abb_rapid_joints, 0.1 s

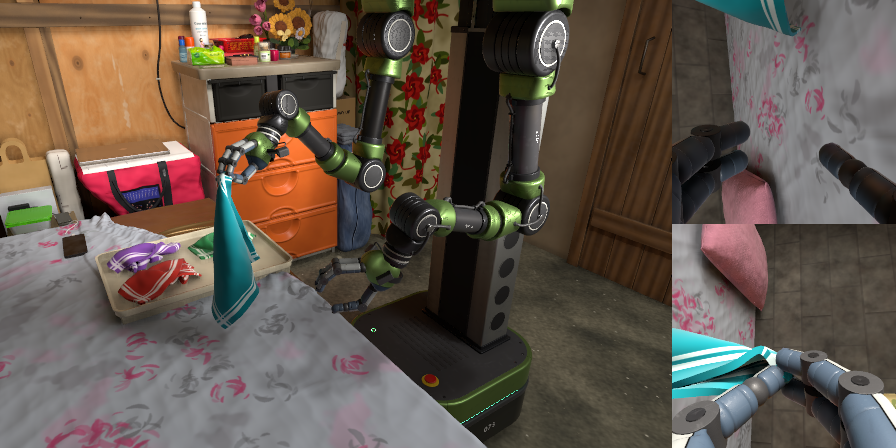R joints -3 4 132 18 -99 -19, 591 -101 880, 85 50 -17, 15 8 98, 0, tips 0 -6 146, 12 3 147, -12 4 147. L joints 2 -18 125 10 -87 -26, 490 158 670, 80 -38 -47, -42 20 -88, 49, tips 0 34 145, 12 -32 146, -12 -33 146. Torso joints 398. Base. Camera 900 842 1192, -48 -77 -41, -85 53 0
T_ROB_R: MoveAbsJ [-2.6,4.2,131.8,17.7,-98.9,-18.9], vmax, fine, tool0;
T_ROB_R: g_MoveTo 0.0;
T_ROB_R: Set_thumb [0.0,-6.1,145.5];
T_ROB_R: Set_index [11.5,2.9,147.2];
T_ROB_R: Set_middle [-11.5,4.4,147.3];
T_ROB_L: MoveAbsJ [1.8,-17.7,125.0,10.0,-87.4,-25.7], vmax, fine, tool0;
T_ROB_L: g_MoveTo 49.2;
T_ROB_L: Set_thumb [0.0,33.8,145.0];
T_ROB_L: Set_index [11.5,-32.2,146.2];
T_ROB_L: Set_middle [-11.5,-32.9,146.5];
Set_torso [398.4];
Set_base [0.0,0.0,0.0];

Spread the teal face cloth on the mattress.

T_ROB_R: MoveAbsJ [-2.6,4.1,131.8,17.7,-98.8,-18.9], vmax, fine, tool0;
T_ROB_R: Set_thumb [0.0,22.6,127.5];
T_ROB_R: Set_index [11.5,-21.4,133.9];
T_ROB_R: Set_middle [-11.5,-20.2,133.8];
T_ROB_L: MoveAbsJ [-1.6,-18.3,122.4,13.9,-82.4,-31.7], vmax, fine, tool0;
T_ROB_L: g_MoveTo 49.8;
T_ROB_L: Set_thumb [0.0,33.7,144.9];
T_ROB_L: Set_index [11.5,-32.5,146.2];
T_ROB_L: Set_middle [-11.5,-32.6,146.2];
